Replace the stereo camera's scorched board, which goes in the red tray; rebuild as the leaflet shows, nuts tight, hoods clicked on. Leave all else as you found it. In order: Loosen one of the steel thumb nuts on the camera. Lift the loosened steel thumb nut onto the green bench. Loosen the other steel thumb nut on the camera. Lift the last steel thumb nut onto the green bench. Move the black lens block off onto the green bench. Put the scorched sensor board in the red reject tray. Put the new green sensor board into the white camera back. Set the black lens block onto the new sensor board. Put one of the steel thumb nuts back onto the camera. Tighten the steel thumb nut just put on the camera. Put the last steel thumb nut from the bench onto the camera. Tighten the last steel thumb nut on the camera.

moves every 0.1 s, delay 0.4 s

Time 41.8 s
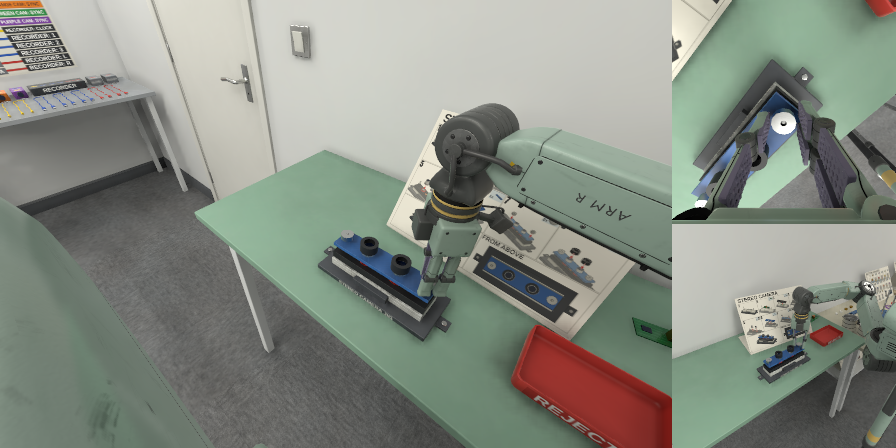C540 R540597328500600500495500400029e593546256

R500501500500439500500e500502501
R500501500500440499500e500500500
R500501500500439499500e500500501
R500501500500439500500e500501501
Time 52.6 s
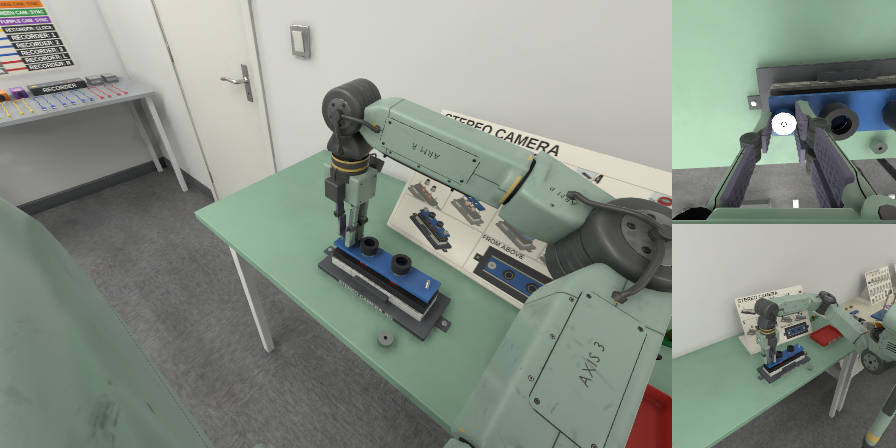C540 R506597359500600500577500436024e574555303

R501499499500441499500e500500500
R501499499499439499500e500498499
R501499499499441499500
R501499499500441499500e499498500
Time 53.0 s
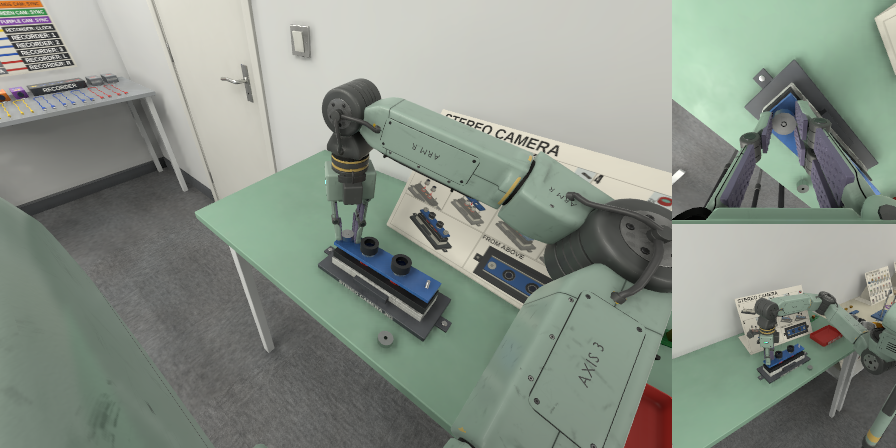C540 R506597359500600500598500521024e574556303

R501500499500442499500
R501500500500440499500e500497499
R501499500500440499500e500497499
R501499500500440499500e500498499
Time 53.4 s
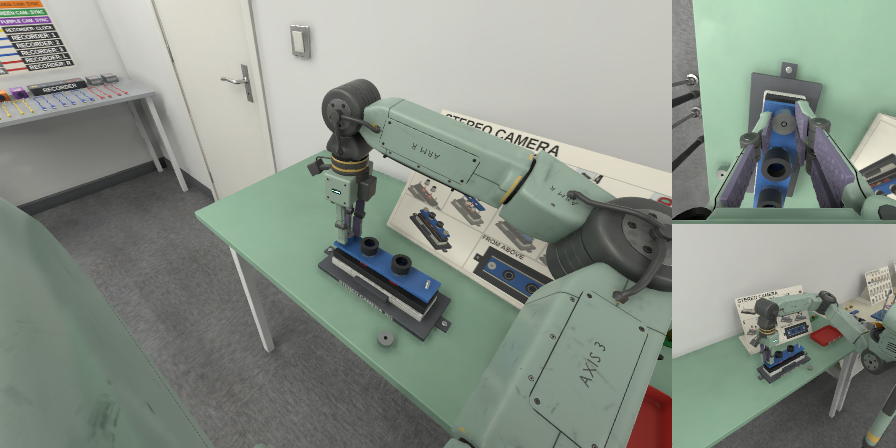C540 R506597359500600500545500589024e574557303

R501499500500441499500e500498499
R501500500500440499500e500500500
R501500501500441499500e500497499
R501500501500440499500
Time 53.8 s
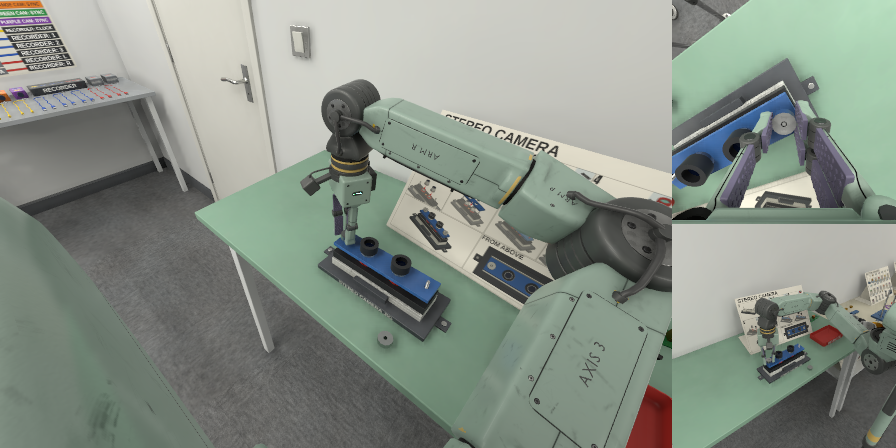C540 R506597359500600500459500591024e574556303

R501500501500440499500e499498500
R501499501500440499500e499498500
R500500501500445499500
R500500501500466499500
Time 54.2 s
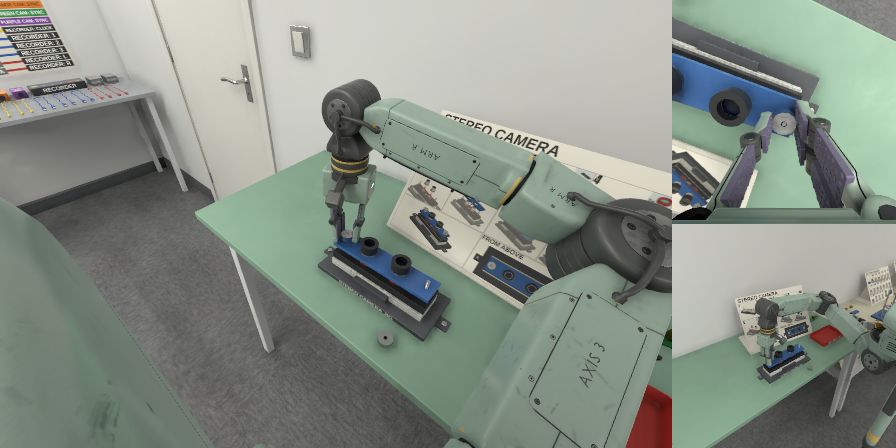C540 R506597359500600500403500526024e575556303

R500500501500488500500
hold
hold
R500500501500525500510
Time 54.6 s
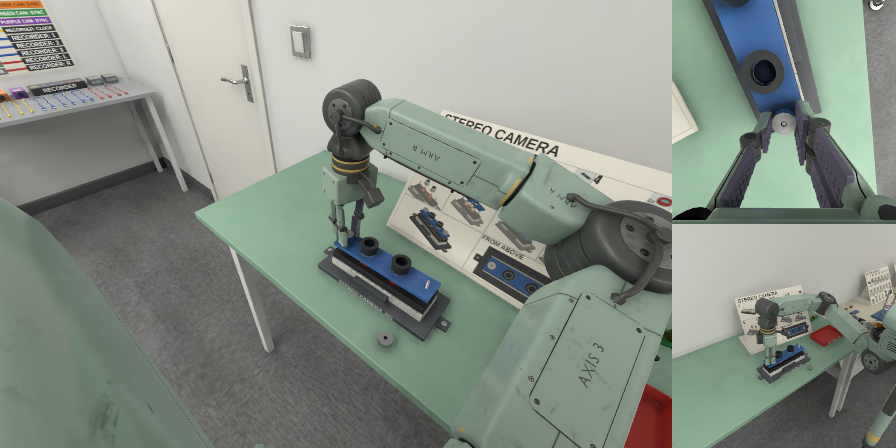C540 R506597359500600500418500442024e575558304

R500500501500550500508
R500500501500560500500
R500500501500560500500e498478491
R500499501500562500500
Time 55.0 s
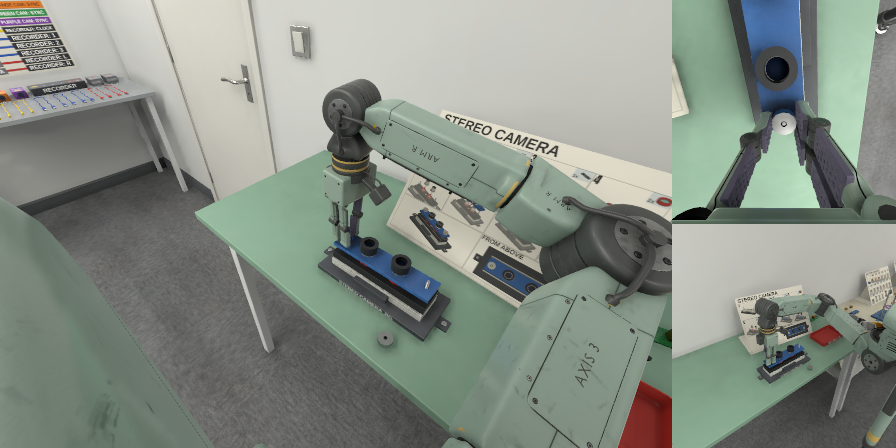C540 R506597359500600500425500434024e575559304

R501500500500562500500e498486494
R500500500500561500500e500495497
R500500500500561500500e500500500
R500500500500560500500e500499500
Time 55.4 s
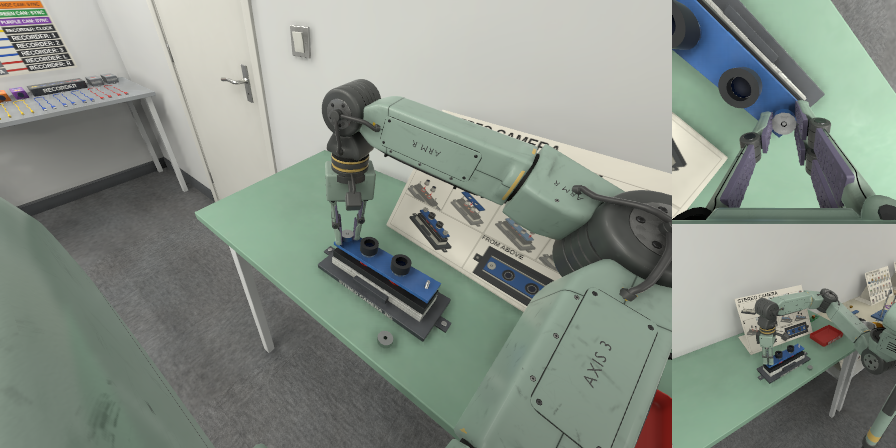C540 R506597359500600500400500507026e574552301

R500500500500559500500e500500500
R500500499500560500500e500499499
R499500500501560500500e500501500
R500500500501559500500e500499499
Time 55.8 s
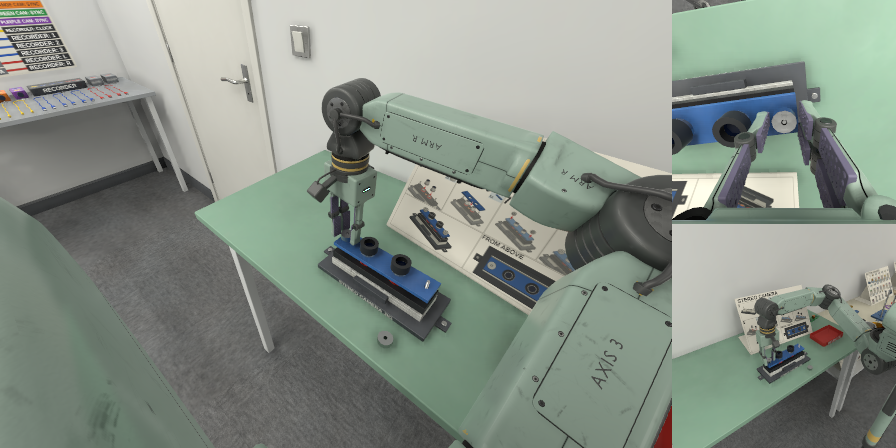C540 R506597359500600500445500584032e573548300

R500500500500559500500e500500500
R500500500500560500500e500499500
R500500500500561500500e500500500
R500500500500559500500e500499499
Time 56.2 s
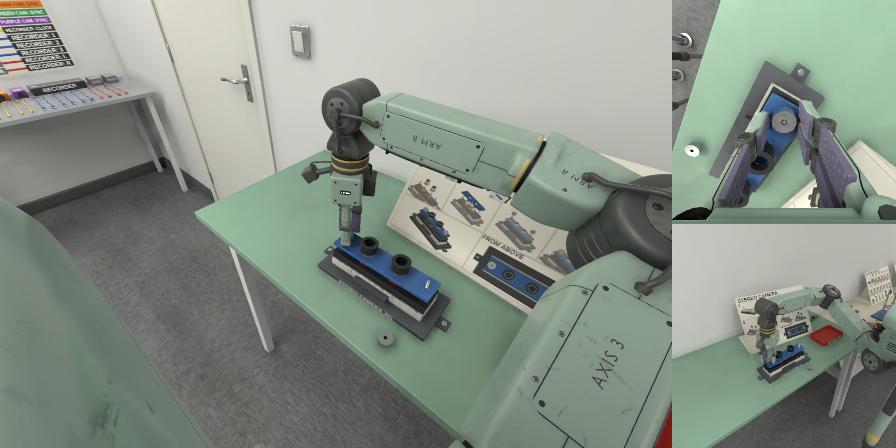C540 R506597359500600500541499591032e573547299

R500500500500559500500e501503501
R500500500501559500500e501499499
R500500500501559500500e501501500
R500500500500559500500e500498499
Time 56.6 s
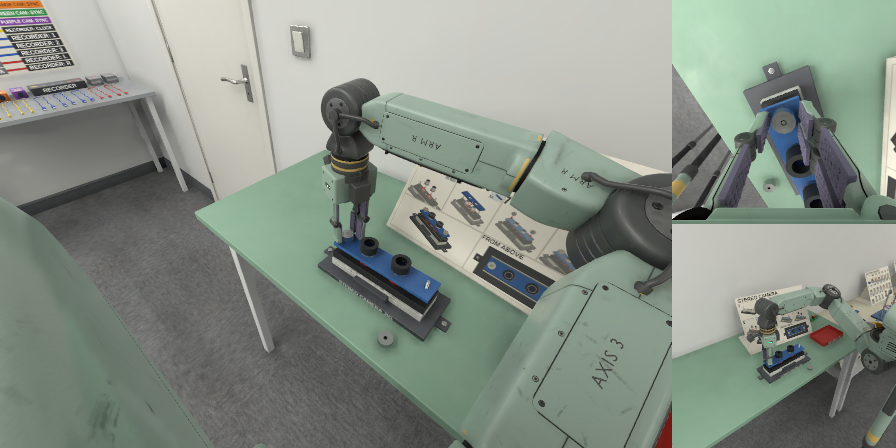C540 R506597359500600500594500535032e573547300

R500500500500560501500e500502501
R500500500500559500500e500498499
R500500500500552500490e500504502
R500500500500511500500e502514506
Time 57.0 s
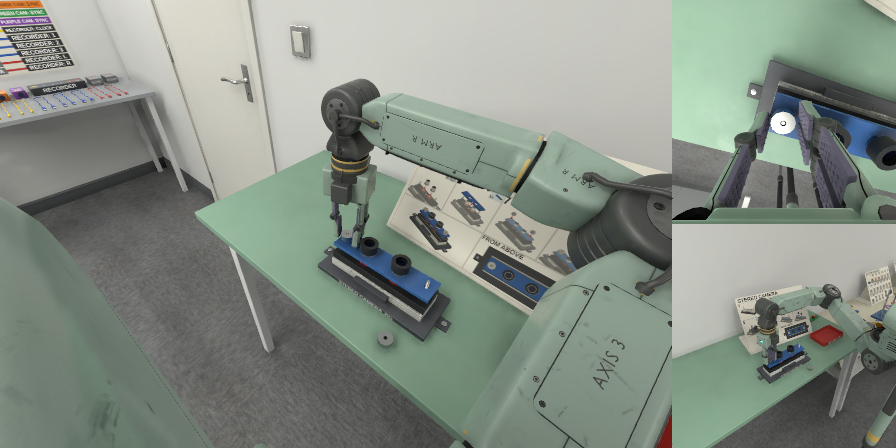C540 R506597359500600501586500449032e573547300

R500500500500465500500
R500500500500444500500
R500500499500440500500
R500500499500440500500e500507503
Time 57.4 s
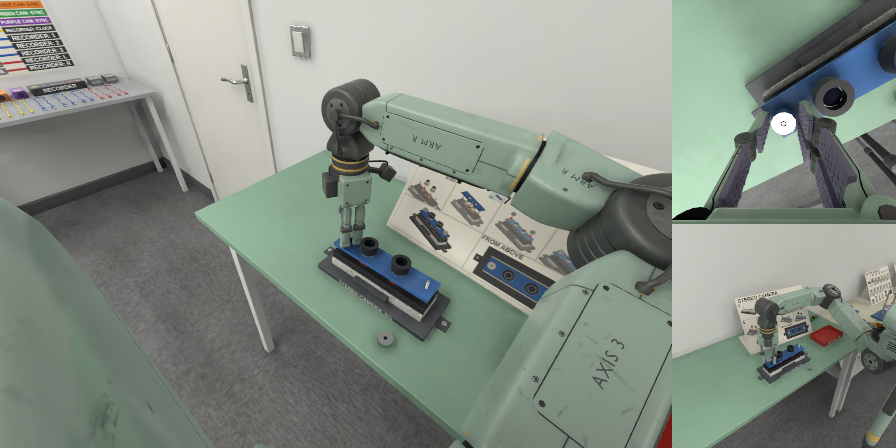C540 R506597359500600500518500402032e573548300

R500500499499438499500
R500500499499439499500e499500501
R501500499500439500500e501500499
R501500499500439500500e501500499
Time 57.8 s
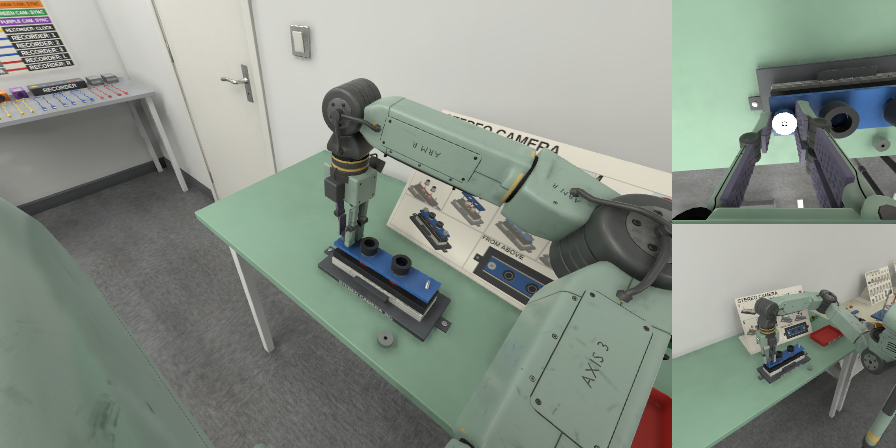C540 R506597359500600501575501434025e574555303

R501500499500440499500e500498499
R501500499500440499500e500501500
R501500500499440499500e500497499
R501500500499440499500
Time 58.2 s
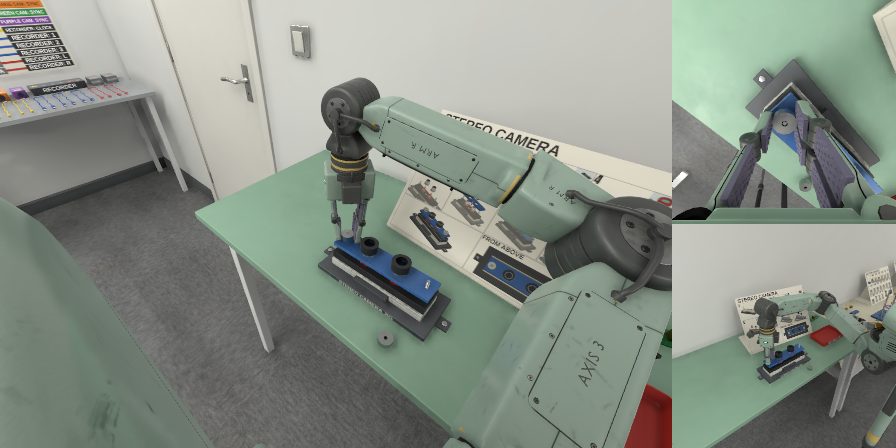C540 R506597359500600500598500519025e574556303

R501500500500440500500e500498499
R501500500500440500500e501498498
R501500500500440500500e500498499
R501500501500440499500e500500500
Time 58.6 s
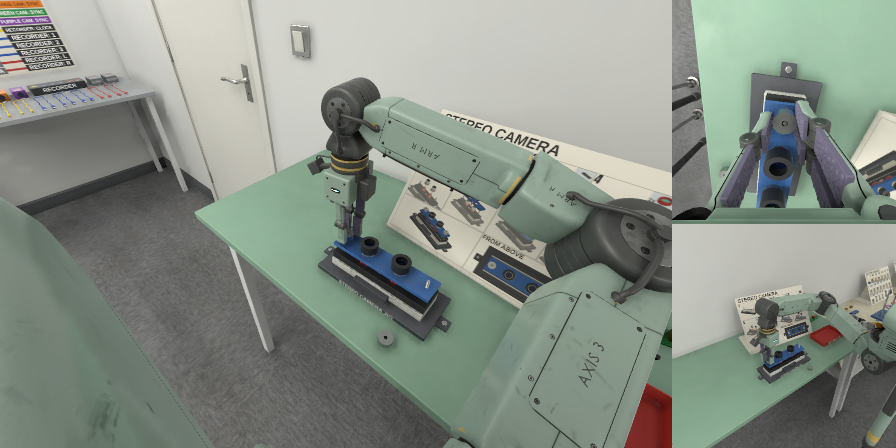C540 R506597359500600500547500588025e574556303

R501500501500439499500e499500501
R501500501500441500500e499498500
R500500501500440500500
R500500501500439500500e499498500
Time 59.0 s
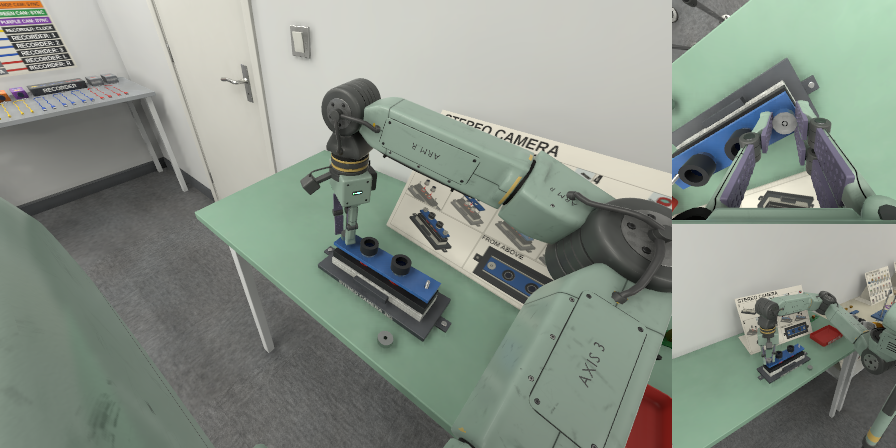C540 R506597359500600500461500592025e575556303

R500500501500440500500
R500500500500440499500
R500500500500443500500
R500500500500464500500
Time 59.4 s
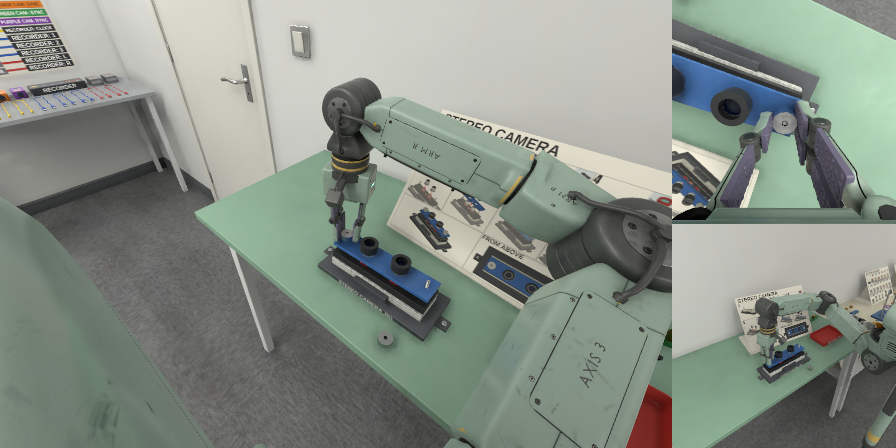C540 R506597359500600500404500527025e575557303

hold
hold
R500500500500500500500
hold
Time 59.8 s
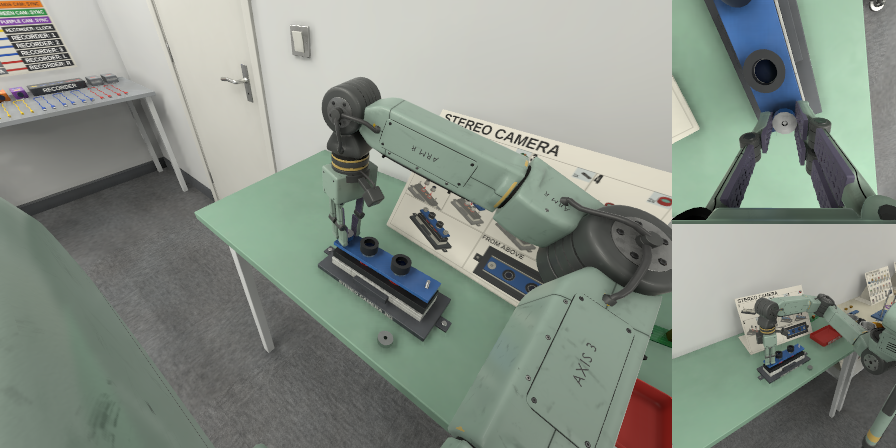C540 R506597359500600500422500437025e574561305

hold
R500500500500525500507e500489496
R500500500500550500500
R500500500500559500500
R500500500500560500500
R500500500500560500500
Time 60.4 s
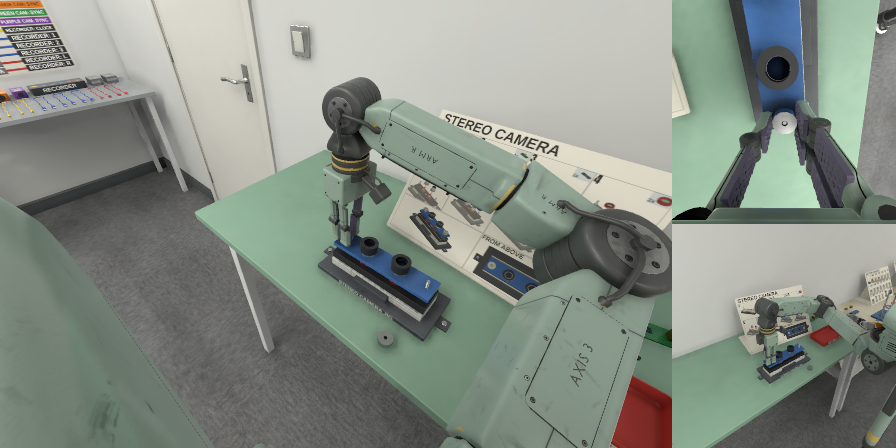C540 R506597359500600500425500434025e574561305

R500500500501559500500
R500500500501560500500
R500500500500560501500e499493497
R500500500500559501500e500497498
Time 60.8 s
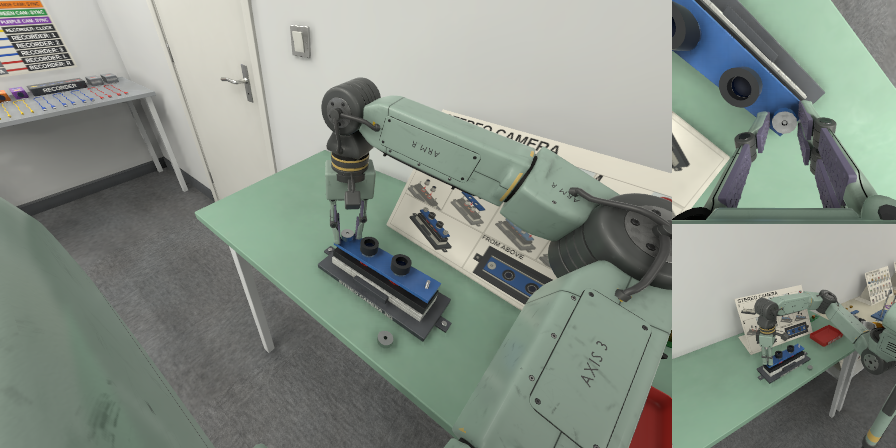C540 R506597359500600500400500509032e574554302

R500500500500560500500e501502500
R500499499500560500500e500499499
R500500500501560500500e501501500
R500500500501560500500e501502501
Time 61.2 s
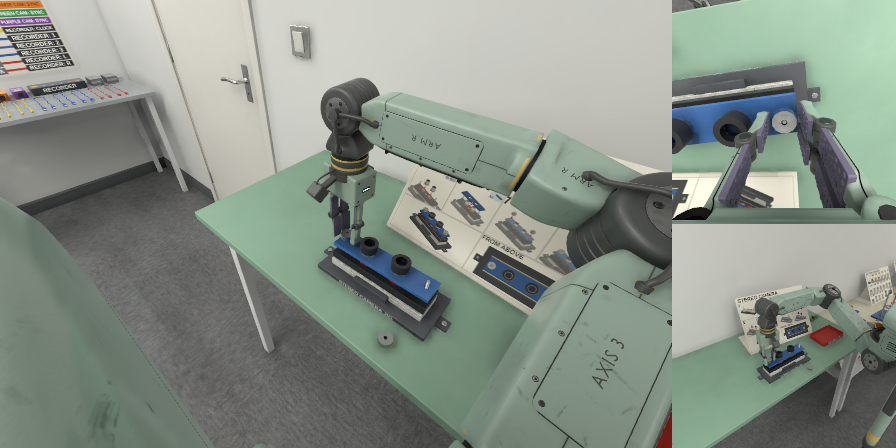C540 R506597359500600500445500583032e573547300

R499500500500560500500e500502501
R500500500500559500500e500500500
R500500500500559500500e500500500
R500500500500560501500e500500500
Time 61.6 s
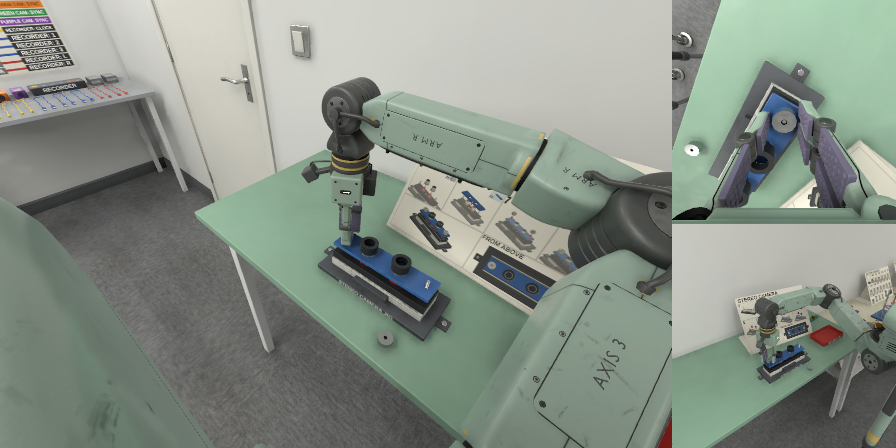C540 R506597359500600500530500595032e573547299

R500501500500559501500e500499499
R500500500500560500500e500499499
R500500500500559500500e500499500
R500500500500561500500e501503501
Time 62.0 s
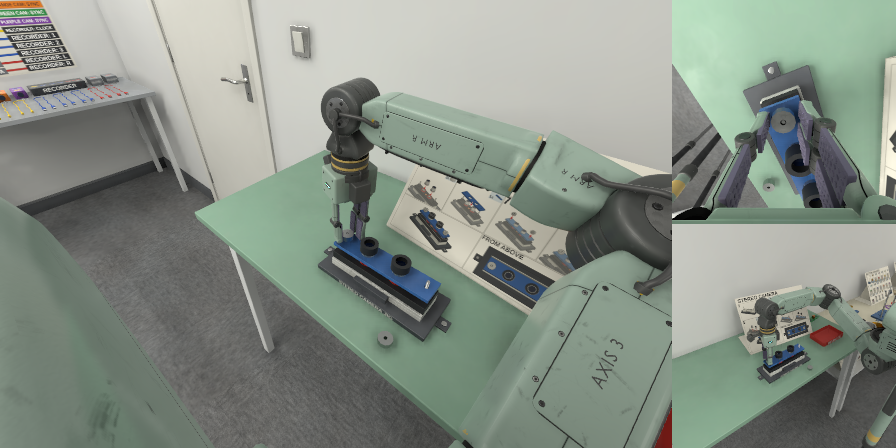C540 R506597359500600500594500535032e573547300

R500500500500560500500e500500500
R500500500500559500500e500502501
R500499500500552499490e500501501
R500500500500510500500
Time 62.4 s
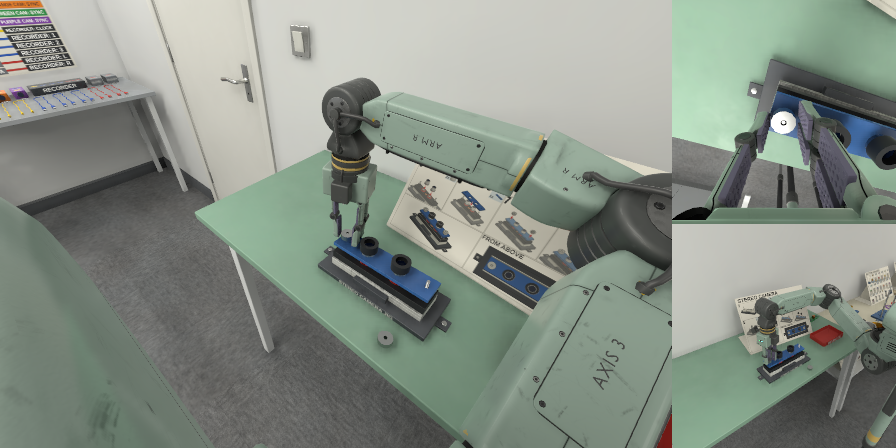C540 R506597359500600500586500449032e573547299

R500500500500466500500
R500501500500443500500
R500500500500440500500e501521509
R500500499500439500500e501515506
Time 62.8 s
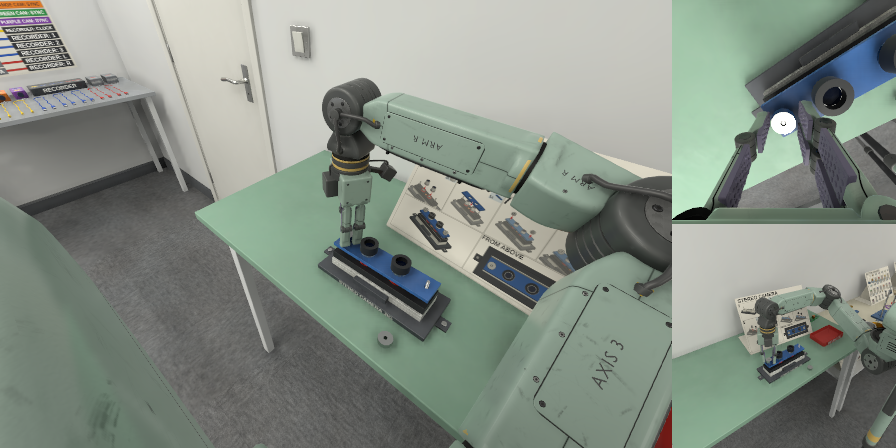C540 R506597359500600500519500402031e573548300

R500500499500440500500e500503501
R500500499500440499500
R500500499500440499500e500499500
R500501499499439500500
